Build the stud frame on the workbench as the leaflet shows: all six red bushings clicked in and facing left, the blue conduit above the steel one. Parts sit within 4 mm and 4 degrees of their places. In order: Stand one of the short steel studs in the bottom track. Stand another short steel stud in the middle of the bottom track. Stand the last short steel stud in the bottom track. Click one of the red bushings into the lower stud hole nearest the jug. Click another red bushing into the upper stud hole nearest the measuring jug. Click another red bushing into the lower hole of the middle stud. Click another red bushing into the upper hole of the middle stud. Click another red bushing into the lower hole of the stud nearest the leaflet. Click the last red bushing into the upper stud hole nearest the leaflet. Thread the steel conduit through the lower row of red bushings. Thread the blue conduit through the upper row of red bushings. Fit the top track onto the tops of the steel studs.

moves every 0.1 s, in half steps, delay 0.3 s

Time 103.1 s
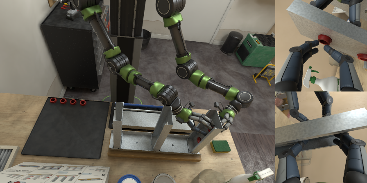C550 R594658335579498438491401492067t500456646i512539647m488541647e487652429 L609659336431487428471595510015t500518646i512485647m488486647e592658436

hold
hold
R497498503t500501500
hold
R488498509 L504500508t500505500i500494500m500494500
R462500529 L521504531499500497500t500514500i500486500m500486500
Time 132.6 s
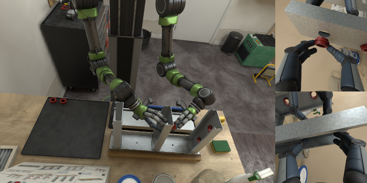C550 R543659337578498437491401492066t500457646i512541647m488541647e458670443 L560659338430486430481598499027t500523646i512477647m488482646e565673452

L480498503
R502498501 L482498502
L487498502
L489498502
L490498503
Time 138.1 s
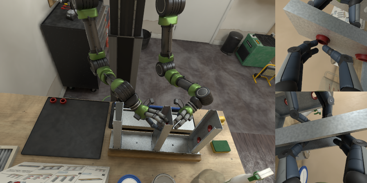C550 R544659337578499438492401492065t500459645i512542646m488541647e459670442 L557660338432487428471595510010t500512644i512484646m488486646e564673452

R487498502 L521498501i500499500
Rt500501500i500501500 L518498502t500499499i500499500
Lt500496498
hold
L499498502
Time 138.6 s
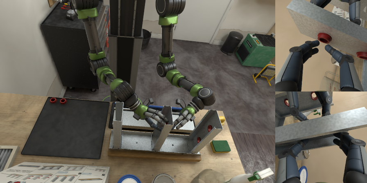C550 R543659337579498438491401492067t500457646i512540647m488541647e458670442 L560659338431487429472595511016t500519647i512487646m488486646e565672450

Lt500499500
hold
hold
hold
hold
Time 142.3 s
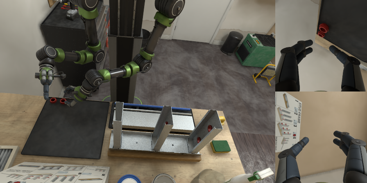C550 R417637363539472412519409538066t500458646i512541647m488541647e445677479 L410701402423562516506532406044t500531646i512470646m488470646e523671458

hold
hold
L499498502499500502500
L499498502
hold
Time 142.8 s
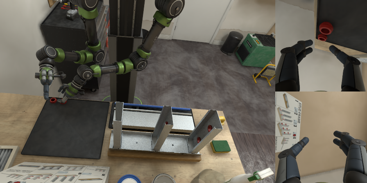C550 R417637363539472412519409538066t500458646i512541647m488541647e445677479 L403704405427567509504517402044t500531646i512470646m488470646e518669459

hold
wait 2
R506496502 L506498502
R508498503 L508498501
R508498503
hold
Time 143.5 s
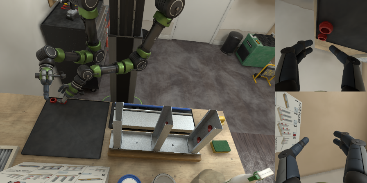C550 R417637363539472412519409538066t500458646i512541647m488541647e445677479 L402704405426567509504517402044t500531646i512470646m488470646e519669459

hold
hold
L501528503
L501556503
L501568503
L501560503
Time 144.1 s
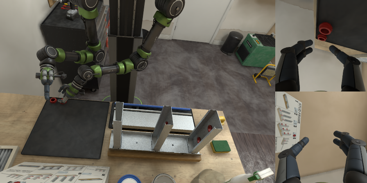C550 R418637363539472413519409538066t500458646i512541647m488541647e446677480 L403704405426567509504517402044t500531646i512470646m488470646e519670460

L502538501
hold
hold
Lt500496500i500504500m500504500
L503498503t500495500i500505500
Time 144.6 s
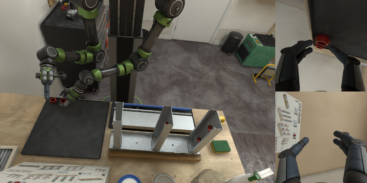C550 R418637363539472412519409538066t500458646i512541647m488541647e446677480 L403714405426567509504517402044t500531646i512470646m488470646e519670459

Lt500495500m500504500
Lt500495500i500505500m500504500
Lt500496500i500505500m500504500
Lt500497500m500504500
Lt500493498i500505499m500504499
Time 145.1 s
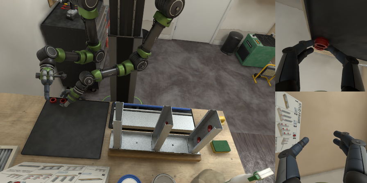C550 R418637363539472413519409538066t500458646i512541647m488541647e446677480 L403715405426567509504517402035t500526645i512474646m488473646e519670460

Lt500477490i500518494m500516495
L501496503t500465481i500529488m500526490
L501480503t500470484i500529488m500521491
L501460503t500479491i500529489m500510496
L502444501t500490498i500529491m500496503
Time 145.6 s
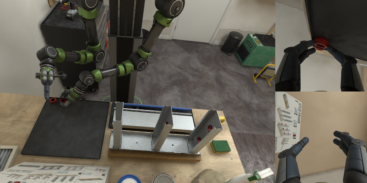C550 R418637363539472413519409538066t500458646i512541647m488541647e446677480 L403715405426567509504517402022t500518643i512474647m488485644e519670460

L502440501t500496501i500524493m500489506
L502454501t500500502i500519495m500487506
L501472503t500501501i500516496m500488504
Lt500501500i500512497m500491503
Li500510498m500493502
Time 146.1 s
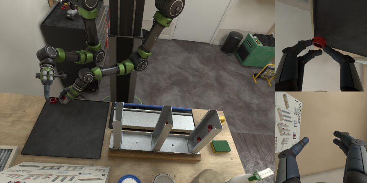C550 R418637363539472413519409538066t500458646i512541647m488541647e446677480 L403707405426567509504517402016t500516644i512472648m488493642e519670460

Lt500499499i500507498m500495501
Lm500496501
L507496498504498501500t500499500i500505499
L539484480528492510500t500496499i500507498m500499500
R508502501501498498500 L577470457555486517500t500492498i500510497m500503499
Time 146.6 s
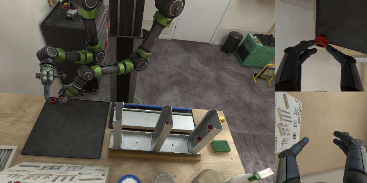C550 R418637363539472413519409538066t500458646i512541647m488541647e446677480 L403705405426567509504517402026t500522645i512476647m488481646e519670460

R546528491508488496500 L617462438572480525500t500488496i500512496m500506498
R588558478518478491500 L645462426575476527500
R623584469525470490500 L661464423571474527500t500491497i500511497m500503499
R637596468530466487500 L668466426567472526500t500494498i500511497m500500501
R642602470530464487500 L671468431563468525500t500496499i500510498m500498501
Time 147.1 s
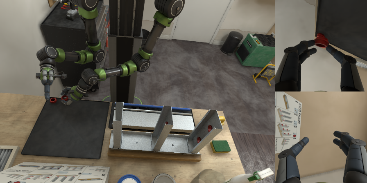C550 R421639363541473413517409537066t500458646i512541647m488541647e446677480 L414701399420556519509543410024t500520645i512476647m488483645e527672457

R642602471530462487500 L672470433562466524500
R644602470532462488500 L673472438560460523500t500497500i500509498
R644600470531464490500 L674472440558456523500t500497500i500508498m500498501
R645600468531464490500 L677476448556452522500t500498500m500497501
R645598468531466490500 L678476453554446521500i500506498
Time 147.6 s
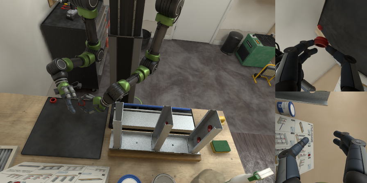C550 R447658356559484421502402521066t500458646i512541647m488541647e443677480 L447694384407532521514579440024t500520645i512475647m488483645e540674457

R639592462531470492500 L678476457554440521500t500498499m500497500
R628584456528474493500 L677476456554434521500i500505499
R605570454520482497500 L672478451557428520500t500498499i500504499m500498500
R582556455 L664480439559424519500t500496499i500506499m500501500
R566544458 L643484419562422518500t500493498i500509498m500503499
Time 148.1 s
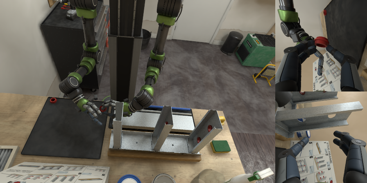C550 R475677349574494433492400500066t500458646i512541647m488541647e441677470 L481689373401514495515597479027t500522646i512476647m488480646e550676465

R554536460 L620490400564424518500t500488496i500513496m500507498
R540524472 L580504386566426517500t500487496m500507498
R522514485 L544518382564434516500t500490497i500512497m500504499
L504530399547452510500t500494498i500511497m500499500
L478534424528472506500t500497499i500510498m500497501
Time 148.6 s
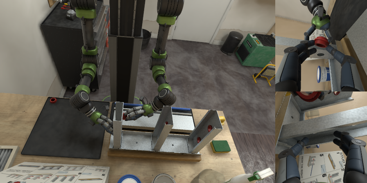C550 R491688341578498438491401492066t500458646i512541647m488541647e442676460 L510686358413513452501597524024t500520645i512476647m488483645e553676464

L473526457t500498500i500508498m500496502
L479514480t500499500m500496501
Li500507498
Li500506499m500497501
Lt500498500i500505499
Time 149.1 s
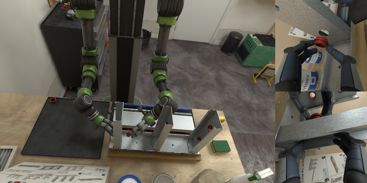C550 R493689339578498438491401492066t500458646i512541647m488541647e442676459 L511692341427522436486588546025t500521645i512475647m488483645e552674454

Lt500495499i500508498m500501500
hold
Lt500496498i500507498m500501499
R497500501 Lt500497499i500506498m500499500
R496500501 L497498503t500498499
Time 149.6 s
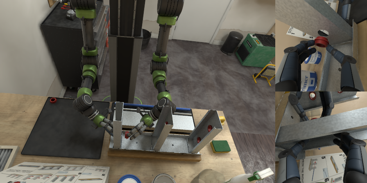C550 R493689339578498438491401492066t500458646i512541647m488541647e442676459 L510692340427522435486588546027t500522646i512476647m488480646e552674454

Lt500497499i500507498
Lt500493498i500509497m500502499
Lt500489497i500512497m500505499
Lt500487496i500513496m500507498
Li500514496
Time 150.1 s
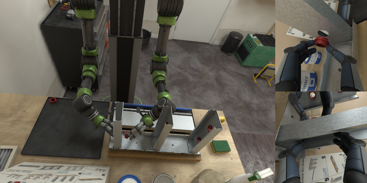C550 R492689339578498438491401492066t500458646i512541647m488541647e442676459 L510692340427522435486588546027t500522645i512476647m488480646e552674454

Lt500492498i500511497m500501500
R501498503 L495498502500498500500t500497499i500509498m500496501
R503498503 L484498503t500498499i500508498m500495501
R504496501 L477498505499496497500t500499500i500507498m500495501
R506496502 L475498504i500506499m500496501
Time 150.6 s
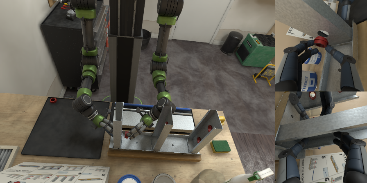C550 R492689339578498438491401492066t500458646i512541647m488541647e442676459 L510692340427522435486588546022t500520645i512475647m488486644e552674454

L480498503t500496500i500509498m500499501
L484498503t500492497i500511497m500503499
L487498502t500492497i500510497m500503499
L489498502t500494498i500508498m500501500
Lt500497499i500507498
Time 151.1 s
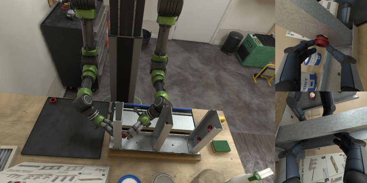C550 R493689339578498438491401492066t500458646i512541647m488541647e442676459 L506692340428523434486588546027t500522646i512476647m488480646e551675455

L495498502
Lm500499500
Li500508498
Lt500495499i500509498
Lt500494499i500510498m500501500
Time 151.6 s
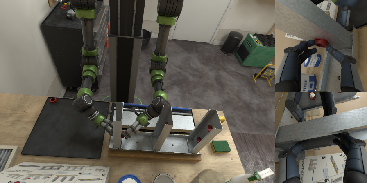C550 R493689339578498438491401492066t500458646i512541647m488541647e442676459 L504692340428523434486588546026t500521645i512476647m488482646e550675455

Lt500493498i500511497m500502499
Lt500496499i500506499m500501500
Lt500501500i500500499m500499500
Lt500502500i500498500m500497501
Lt500503500i500497500m500496501
Lt500504500i500496500m500495500
L499498502t500504500m500496500
Li500499500m500496500
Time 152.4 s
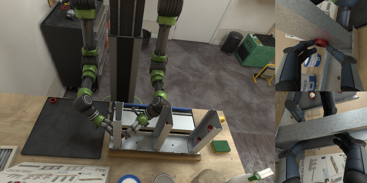C550 R493689339578498438491401492066t500458646i512541647m488541647e442676459 L504692340428523434486588546029t500523645i512474647m488480646e550675455

Lt500502500i500501500m500496501
L504498501
L512498502t500501500
L518498502503498503500
L523498502506496506500m500499500
L521498501509494510500t500491500i500509500m500505500
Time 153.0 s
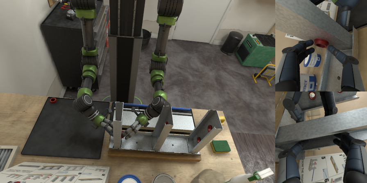C550 R493689339578498438491401492066t500458646i512541647m488541647e442676459 L504692340428523434486588546037t500527646i512472647m488474647e551675455

L515498501511494510500t500489500i500512500
L506498502512492513500t500498500i500502500m500501500
L501496503514490514500t500489496i500510497m500511497
L497496501512492513500t500497500i500503499m500504500
L497498503509494510500i500504500m500504501
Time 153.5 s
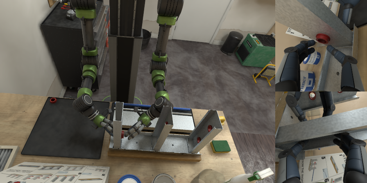C550 R493689339578498438491401492066t500458646i512541647m488541647e442676459 L508692340429523433481585549024t500520646i512480647m488478647e551675455

Lt500499500i500502500m500501500
Lt500482492i500515495m500514495
L497498501t500501500i500500501m500502500
Lt500505502i500497501
L499498502t500508504i500494502m500496502
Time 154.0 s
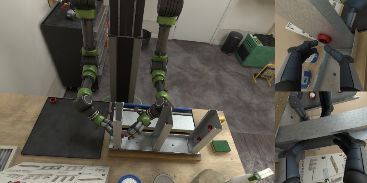C550 R493689339578498438491401492066t500458646i512541647m488541647e442676459 L507691340431522431473580554014t500515645i512485646m488483646e551675455

Li500498501m500499501
R504498501 L497498503
R508498503 L490498503
R512498502 L484498503
R515498501 L480498502
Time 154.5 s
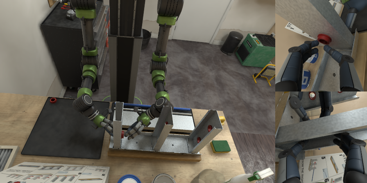C550 R493689339578498438491401492066t500458646i512541647m488541647e442676459 L507691340431522431472580554012t500515645i512486647m488486646e551675455

R518498502 L478498503
R522498504501498498500i500499500 L476496502t500502501
R523498502t500499500 L473496503t500503502i500502500
L476496502t500504502
R518498504i500497500 L480496502t500505503i500504500
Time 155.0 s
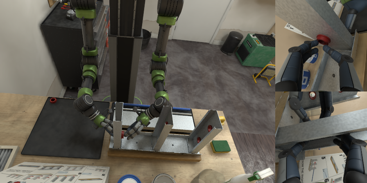C550 R493689339578499437492401492066t500459645i512542647m488541647e442676459 L506692340432523431472580554010t500512644i512484647m488486647e551675456

R509498505 L491496501t500506503
R501498504t500497501i500496501 L500496500t500507503i500505499
R495498502 L507498498t500507503i500505499
R492498504i500497501 L515498499t500507503
R489498502 L522500499t500506502i500499500
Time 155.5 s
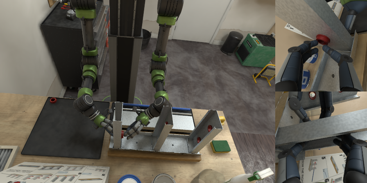C550 R493689339578498438492401492066t500458645i512542646m488541647e442676459 L506692341431523431472579554010t500513645i512485647m488486647e551675456

Ri500501500 L523498500t500502500
R493498502t500501500 Lt500497498
Lt500496498
hold
hold
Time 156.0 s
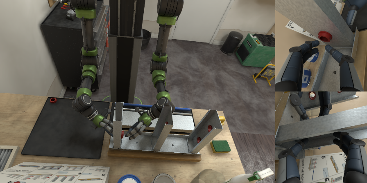C550 R492689339579498438491401492067t500457646i512540647m488541647e442676458 L510691340431522431472580554015t500518647i512486646m488486647e552675455

R476482521 L519484524498502499500t500504500i500495500m500495500
R449466541498500499500 L536470549492506497500t500512500i500487500m500487500
R424448558496504501500 L532464579474522495500t500515500i500485500m500485500
R409436565491508501500 L507468600454540492500i500488500
R393428562484516503500 L467480611438558491500
R380424553477522505500 L431492611432568489500
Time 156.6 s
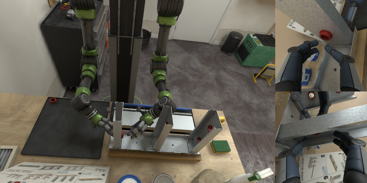C550 R487686342578498438491401492066t500457646i512540647m488541647e441677463 L513689344430522432474581553027t500523646i512479646m488479647e553676459

R368420544472528507500 L396502601430574488500
R363418539471530509500 L369508589432576489500
R362416536471532509500 L349510574433574487500
R363414534471534509500 L336512563435572486500
R363414534471534511500 L328512554438568484500
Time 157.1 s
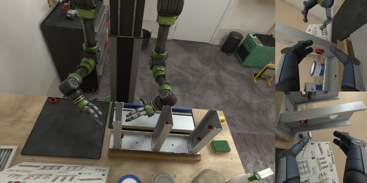C550 R465672352570492429494400505066t500457646i512540647m488541647e442677476 L503686364409505459495597522044t500531645i512470646m488470647e552677468

R363414534471534511500 L323514550440562483500
R363412534473534512500 L321516549443556482500
R364412537473536512500 L323516550443550482500
R365410539475536510500 L324518554443544482500
R368408543476538513500 L325518557442540479500
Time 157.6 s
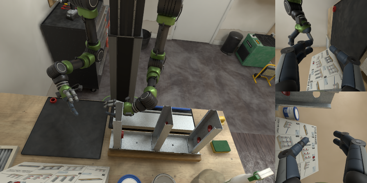C550 R438656358555482418504403524066t500457646i512540647m488541647e445677481 L470688376400506503506598479044t500531645i512470646m488470647e546676460

R375404549478540514500 L326520561442536479500
R386406553479538516500 L325522563440534479500
R419430543485530512500 L326522566438530478500
L326522566435528479500
R485482514 L327522568433528479500
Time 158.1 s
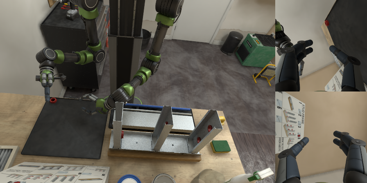C550 R411638365535473411520409536066t500457646i512540647m488541647e446677479 L436693387407525526506581442044t500531645i512470646m488470647e534672453

R498492506 L331526570428528477500
L343530566420528474500
L362534560419526471500
L404526543437520480500
L448514526
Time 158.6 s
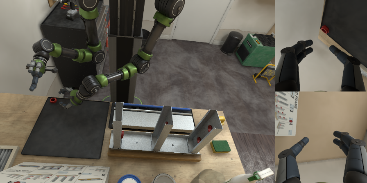C550 R403631370527469409527412538066t500457646i512540647m488541647e446677479 L399700401420554526500543410044t500531645i512470646m488470647e515666452

hold
L499498504494500498500
L501498503
hold
hold
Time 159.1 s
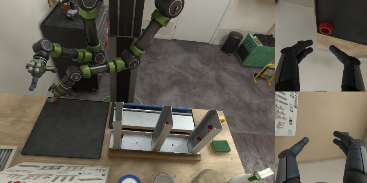C550 R403631370527469409527412538066t500457646i512540647m488541647e446677479 L387704406427567516495518402044t500531645i512470646m488470647e506662454

hold
hold
L504498501
R506498502 L506498500
hold
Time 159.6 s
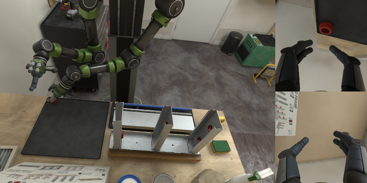C550 R403631370527469409527412538066t500457646i512540647m488541647e446677479 L387704406428567515495517402044t500531645i512470646m488470647e505662454

hold
R503498503
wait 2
L501528503499500502500
L501554503
L501568503
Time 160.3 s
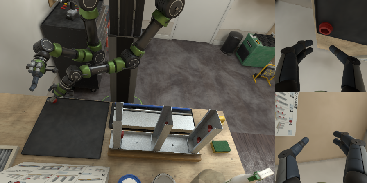C550 R403631370527469409527412538066t500457646i512540647m488541647e446677479 L387704406428567515495517402044t500531645i512470646m488470647e506662454

L501558503
L502538501
L504520501
hold
Lt500496500i500504500m500504500
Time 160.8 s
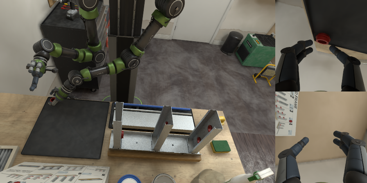C550 R403631370527469409527412538066t500457646i512540647m488541647e446677479 L387714406427567515495517402044t500531645i512470646m488470647e505662454

Lt500495500i500505500m500505500
Lt500495500m500505500
Lt500495500i500505500m500505500
Lt500495500i500505500m500505500
Lt500495499i500504499m500504499
